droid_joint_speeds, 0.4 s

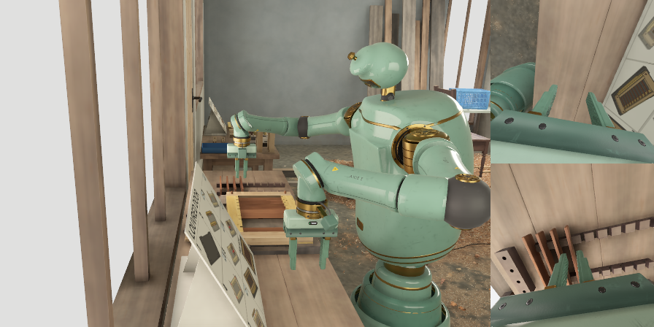R joints 67 62 -50 97 118 -123 -19, 511 -396 58, 0 0 -100, -100 -2 0, 18. L joints 93 81 -83 127 122 -108 -10, 399 362 84, 0 0 -100, 100 1 0, 56. Torso joints 230. Base. Camera 598 1220 553, -6 -96 -27, -100 6 2

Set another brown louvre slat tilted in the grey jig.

[-0.10, -0.02, 0.02, -0.02, -0.12, 0.11, -0.08, 0.84, 0.00, 0.00, 0.00, 0.00, 0.00, 0.00, 0.00, 0.49, 0.000, 0.000, 0.000, 0.000]
